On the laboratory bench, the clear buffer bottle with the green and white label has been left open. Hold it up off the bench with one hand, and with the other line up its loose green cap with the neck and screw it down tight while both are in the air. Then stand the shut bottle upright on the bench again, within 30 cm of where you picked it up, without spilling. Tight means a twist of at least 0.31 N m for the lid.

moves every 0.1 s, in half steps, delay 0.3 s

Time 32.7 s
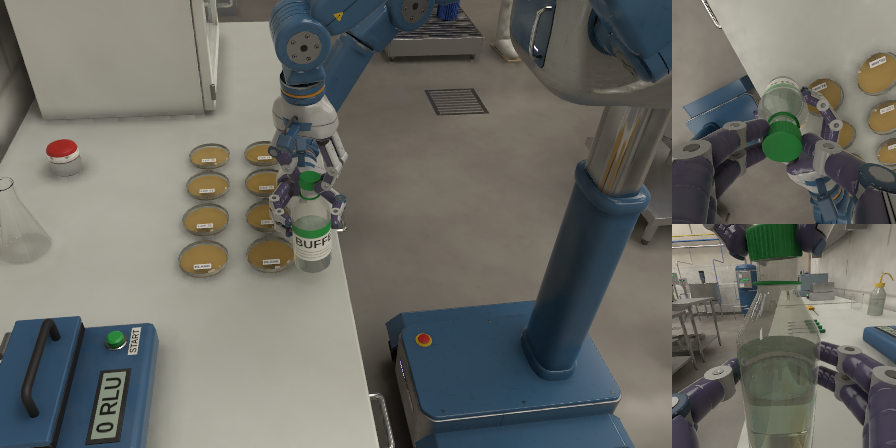C540 R494661438513505401401499487056t500459645i512533646m488532646e539598526 L494637436504599509407501535026t500522645i512480646m488479647e564531441

hold
hold
hold
hold
L504498501494508503500
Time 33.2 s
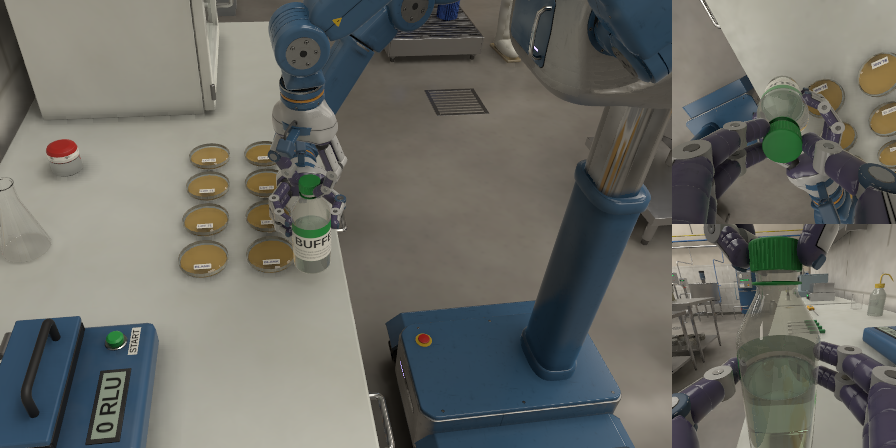C540 R494661438513505401401499487056t500459645i512533646m488532646e539598526 L494638436505599509407501535026t500522645i512480646m488479646e563532441

L506498501489516507500
L506498503487520508500
L506498503487518508500
L506498503493512505500m500506499
hold
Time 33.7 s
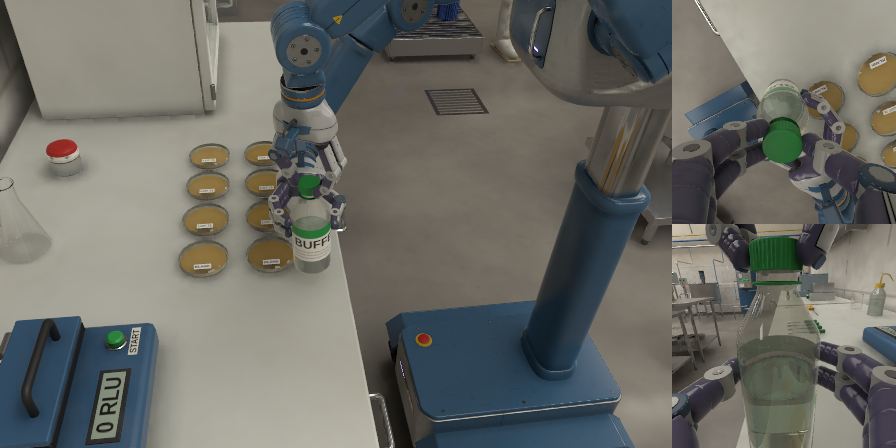C540 R494661438513505401401499487056t500459645i512533646m488532646e539598526 L494638436503600506408500540026t500522645i512480646m488479646e563531443

L504498499
hold
L504498501500506500500t500490497i500507497m500508498
L506498503500544502500t500482493i500513495m500514496
L506498503500584502500t500477490i500518493m500518494
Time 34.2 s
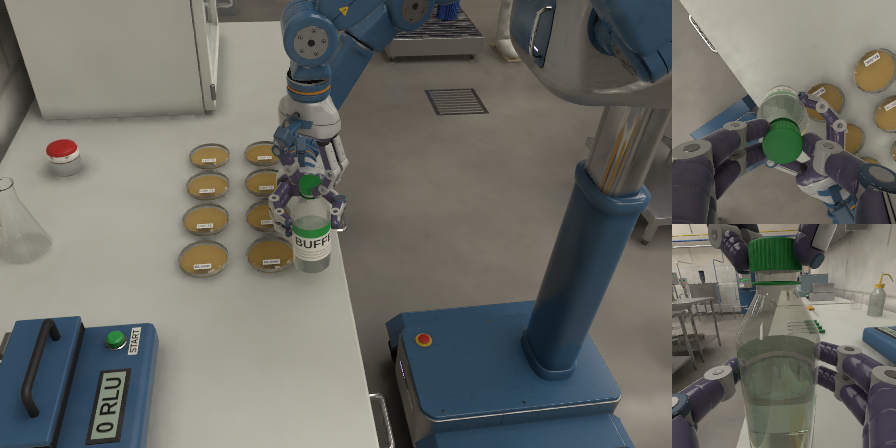C540 R494661438513505401401499487056t500459645i512533646m488532646e539598526 L494638436500600500413500548026t500522645i512480647m488479646e564529445

L506500501500606500500t500477490
L506500501498610500500t500476489m500519493
L506500501500612502500t500477490
L506498501500612502500
L508498501500612500500
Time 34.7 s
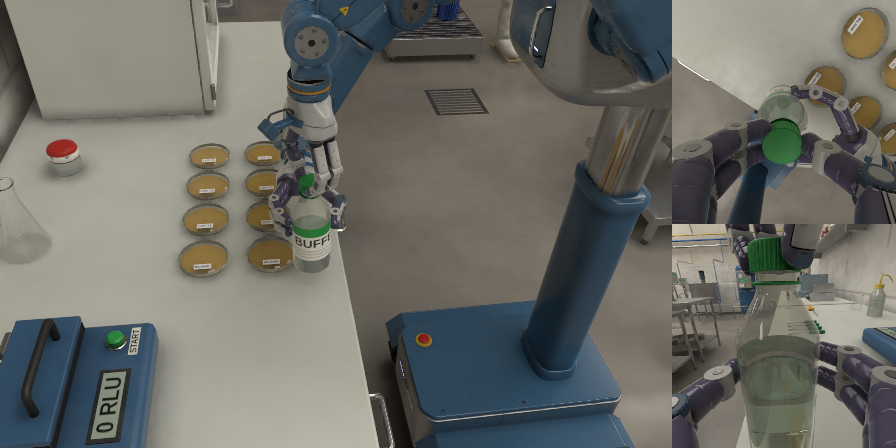C540 R494660438513505401401499487056t500459645i512532646m488532646e539598526 L495638437500600500445500584024t500521645i512481646m488480646e564529446

L508498501500612500500
L508500501500612500500
L506500499500612500500
L506498499500610500500
L506498499500612500500
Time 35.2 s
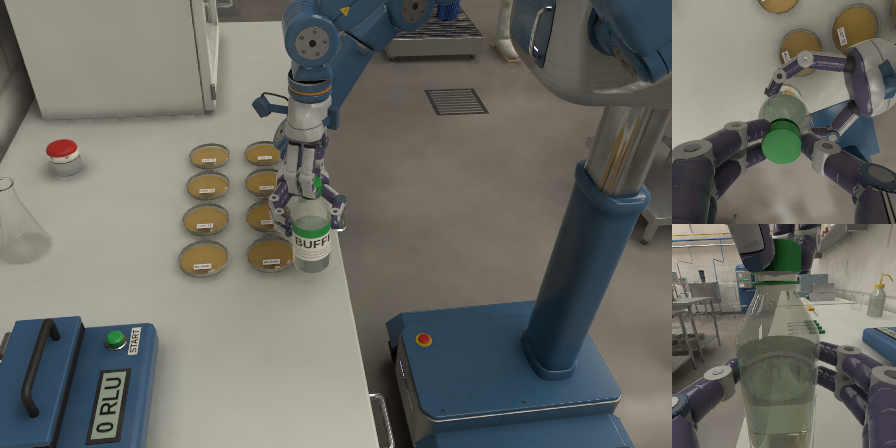C540 R494660438513505401401498487056t500459645i512532646m488532646e539598526 L495638437500600500539500592023t500521644i512481646m488480646e564529446

L506498499500612500500
L506500499502612500500
L506500499502610500500
L506500499500610500500
L504498498500610502500
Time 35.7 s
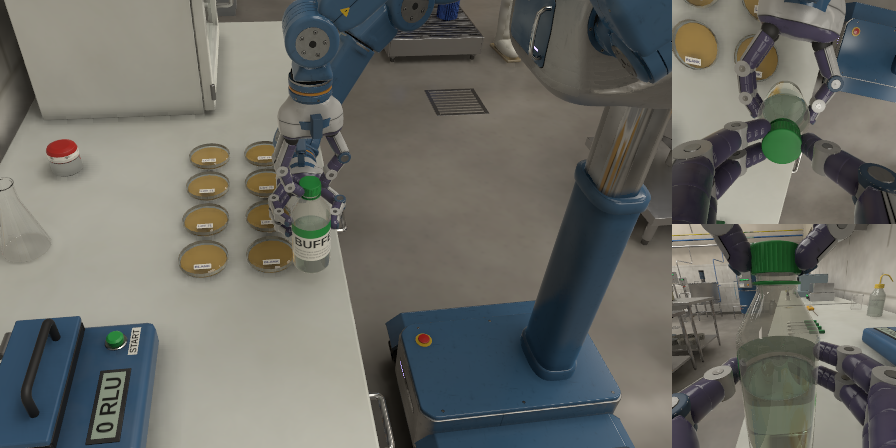C540 R494660438513505401401499487056t500459645i512532646m488532646e539598526 L495639436500600500599500517023t500521644i512481646m488480646e564529446

L504498499500610500500
L504498499500610500500
L504500499500606500500
L504500499500586500500
L504498499498562500500
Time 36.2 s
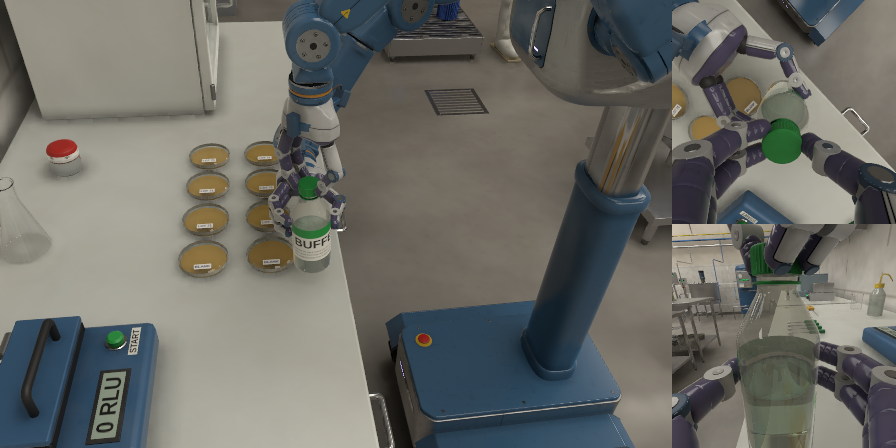C540 R494660438513505401401499487056t500459645i512532646m488532646e539598526 L495639436500600500569500427023t500521644i512481646m488480646e564529445

L504498499498546500500
L504498499498544500500
L504498499500544500500
L504498499500544500500
L504498499498544500500
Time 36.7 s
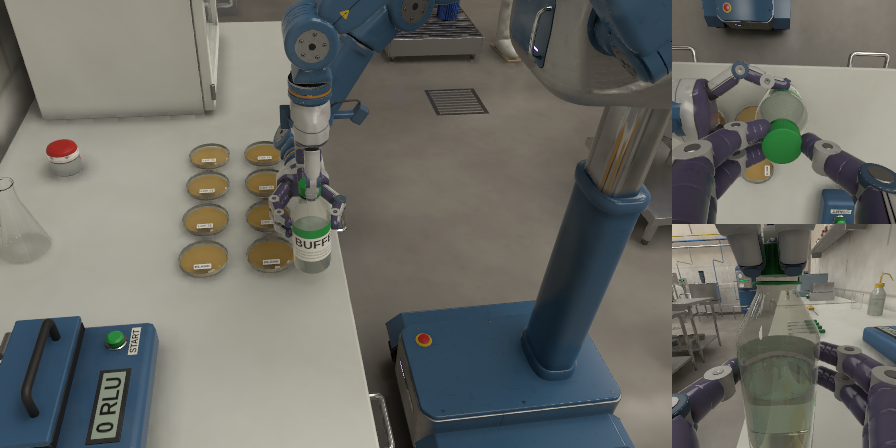C540 R494661438513505401401499487056t500459645i512532646m488532646e539598526 L495639436500600500507500400024t500521644i512481646m488480646e564529445

L504500501498544500500
L506500501498534500500
L506500501500524500500
L506502501500518500500i500519493m500518494
Rm500481496 L506502499500516500500
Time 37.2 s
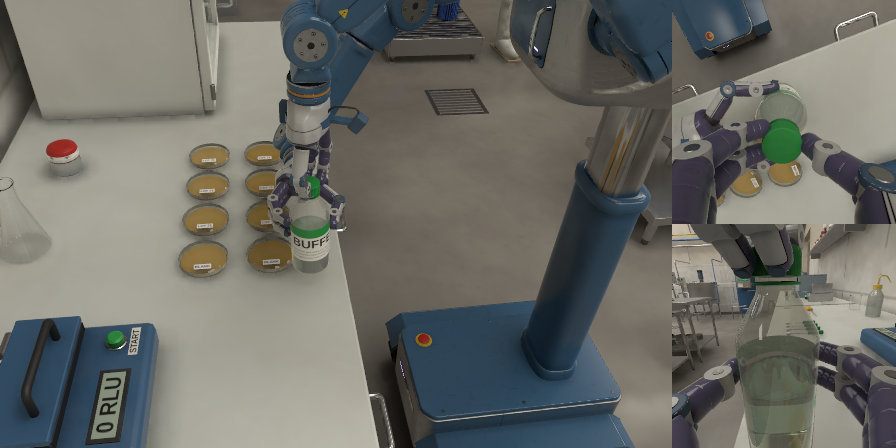C540 R494660438512505401401498488056t500459645i512532646m488531646e539597526 L495639436500600500469500405024t500521645i512481646m488480646e564530445

L508502499498516500500
L508502501498516500500
L506502501498518500500
R519496506500500498500 L506498501500500500500
hold
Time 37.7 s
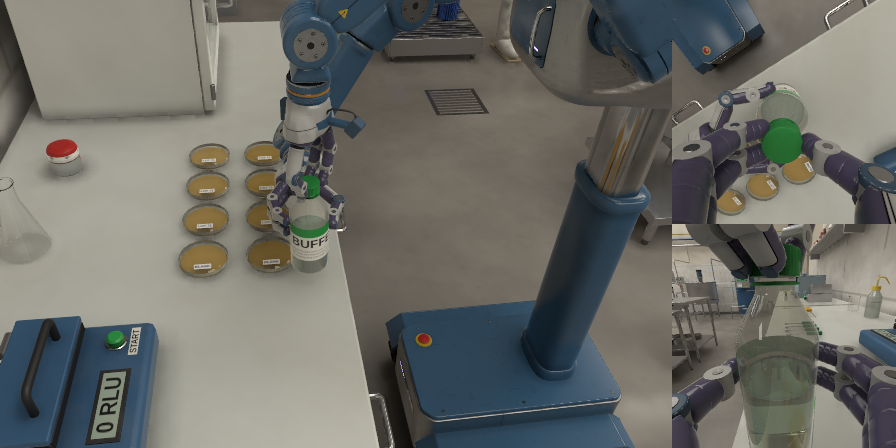C540 R493660437511505401401497488056t500458646i512532646m488531646e539597525 L494639436500600500453500412024t500521645i512480646m488480646e564529445

hold
hold
hold
Rt500526494i500481495m500483496
Rt500513499i500491499m500492499 L508502501
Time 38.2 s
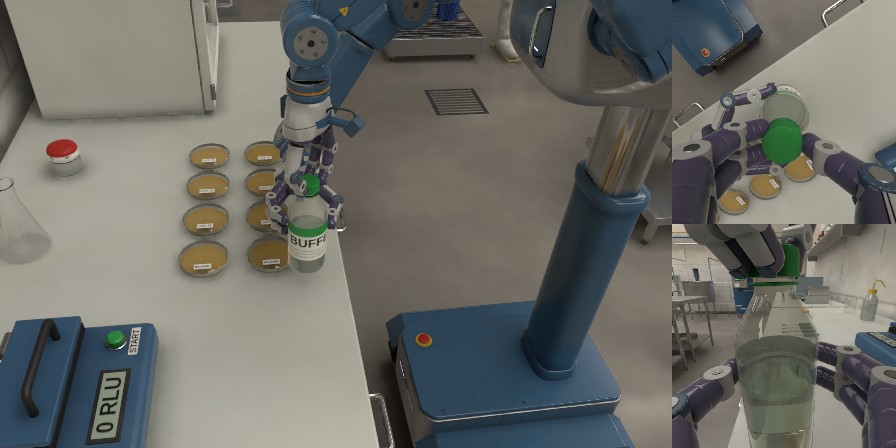C540 R493659437510504401401495490056t500458646i512531646m488531646e539597525 L494638436500600500453500412023t500521645i512481646m488481646e564529445

R520498514t500499500i500500501m500500501 L508502497
R513496551501498496500t500498500i500502500m500502500 L508502485
R506494592502498498500t500496500i500504500m500504500 L508502471
R505490616t500489500i500516500m500516500 L503510457
R506488614t500478500i500527500m500527500 L498522452
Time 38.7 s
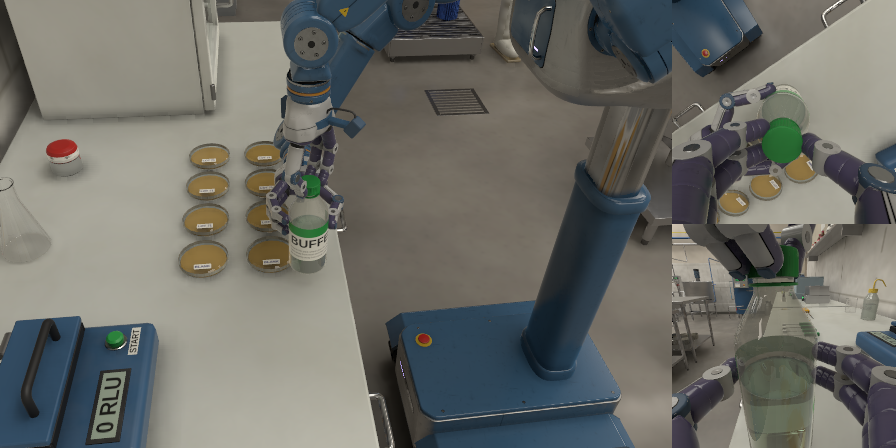C540 R493659438510504401401496490058t500457646i512532646m488532646e539597525 L495638436500600500453500412024t500521644i512480646m488480646e564529445

R509492573t500484500m500524500 L499530464
Rt500492499 L502528484
L506524497
L506520499
Ri500501500 L506514501
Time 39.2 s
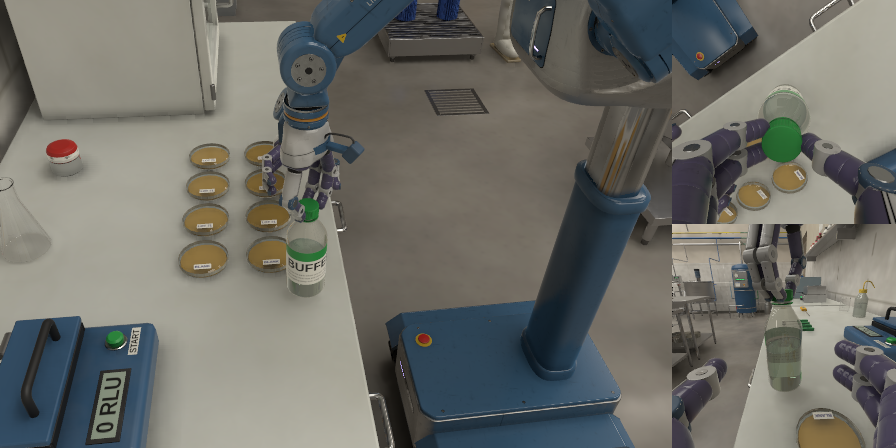C540 R491657461510505401401496490099t500439646i512555647m488555647e533586536 L494644426500600501452501412024t500521645i512480646m488480646e563533436

L504508501
hold
hold
hold
Lt500488496i500510496m500509497
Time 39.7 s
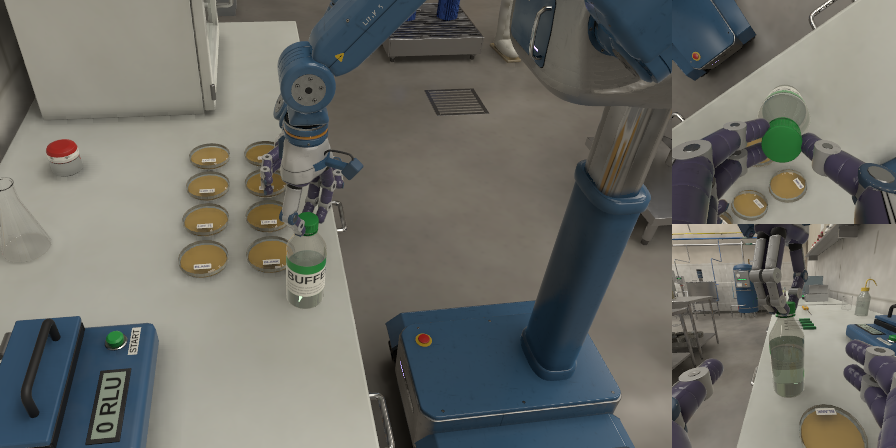C540 R491657461511505401401497489105t500438645i512560647m488560647e533586536 L494649426500600500452500412024t500521645i512480646m488480646e561536436

L508494499t500500501i500501500m500501500
L518460496t500502500i500498500m500498500
L531424492t500504500i500496500m500496500
L553408487t500510500i500489500m500489500
L568420483t500523500i500476500m500476500
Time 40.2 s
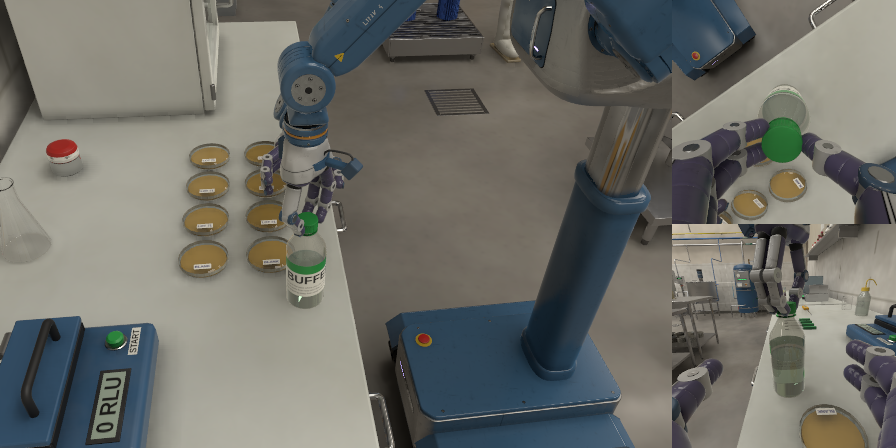C540 R491657461511505401401497489105t500438645i512560647m488560647e533586536 L494649426500600500452500412025t500522645i512480646m488480646e561536436

L553452487t500523500i500476500m500476500
L523482493
hold
hold
Li500499500m500499500
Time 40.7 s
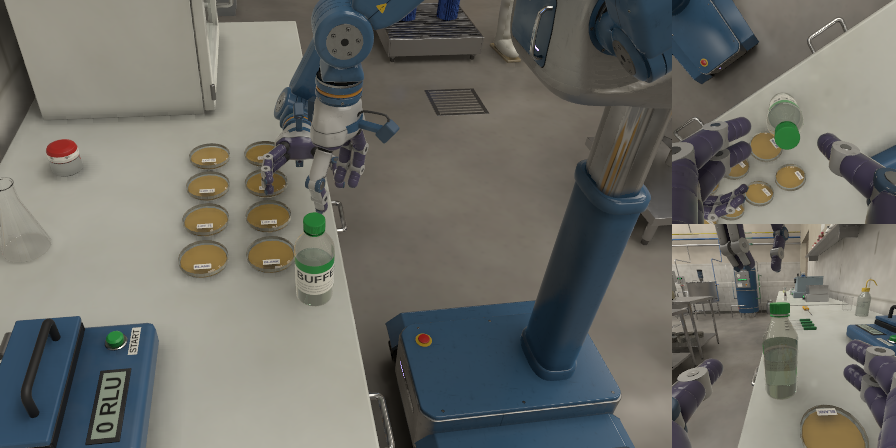C540 R492657461511505401401497489105t500438645i512560647m488560647e533587536 L505631424499600500452500412065t500542646i512460647m488460647e575523431

hold
L510496497
L509496495
hold
L506498497
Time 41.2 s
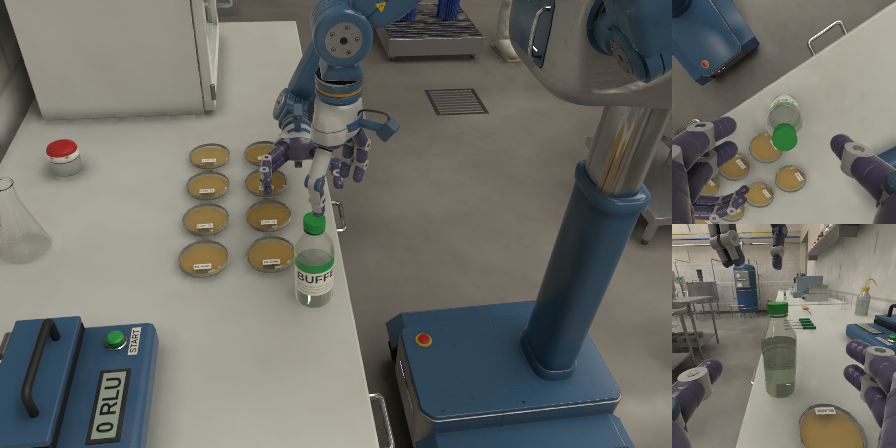C540 R491657461511505401401497489105t500438645i512560647m488560647e533586536 L505632423500600500452500412080t500549645i512452647m488452647e575523431

hold
R508494501
L506496499
hold
hold
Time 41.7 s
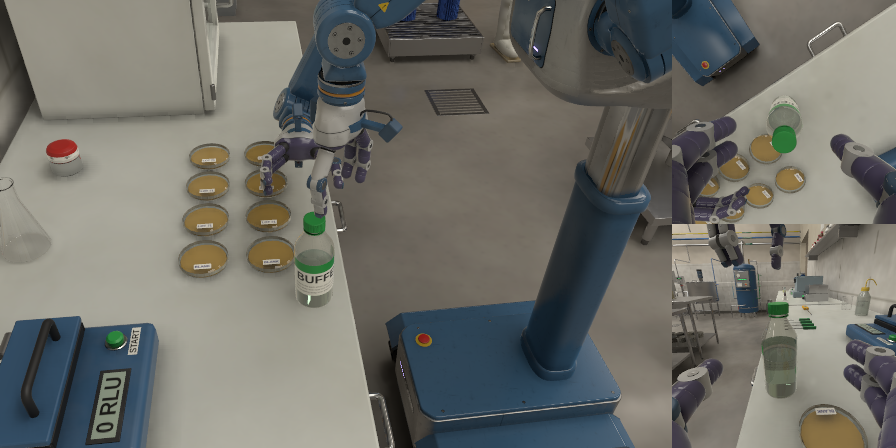C540 R491657461511505401401497489105t500438645i512560647m488560647e533586536 L505631423500600500452500412080t500549645i512452647m488452647e576523431

hold
hold
hold
hold
hold
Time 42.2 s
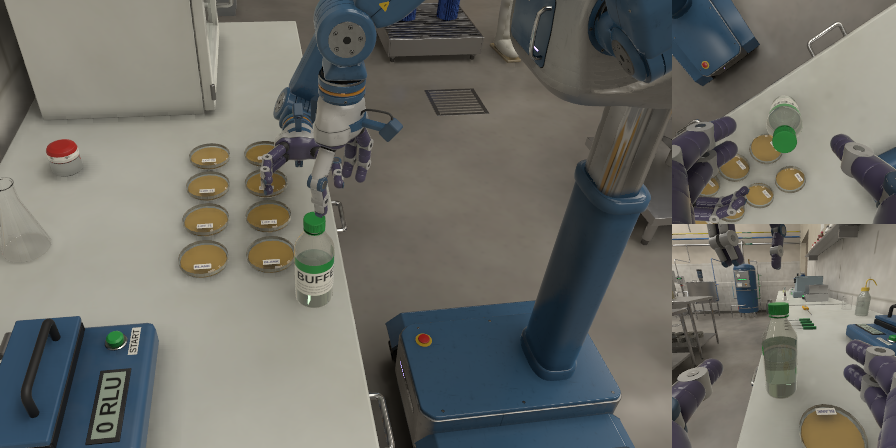C540 R491657461511505401401497489105t500438645i512560647m488560647e533586536 L505631423500600500452500412080t500549645i512452647m488452647e576523431

hold
hold
hold
hold
hold
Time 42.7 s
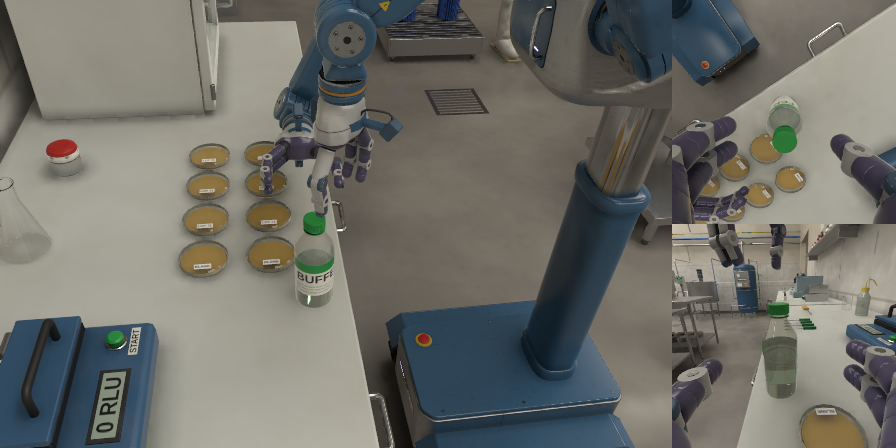C540 R491657461511505401401497489105t500438645i512560647m488560647e533586536 L505631423500600500452500412080t500549645i512452647m488452647e576523431

hold
hold
hold
hold
hold
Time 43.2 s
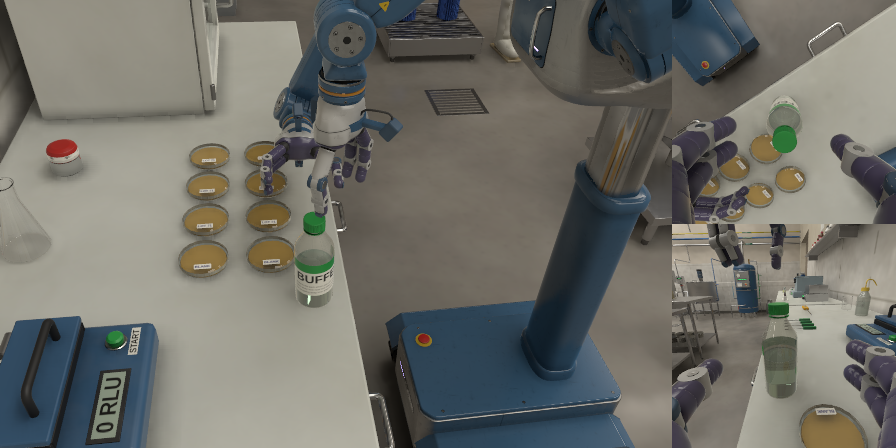C540 R491657461511505401401497489105t500438645i512560647m488560647e533586536 L505631423500600500452500412080t500549645i512452647m488452647e576523431

done
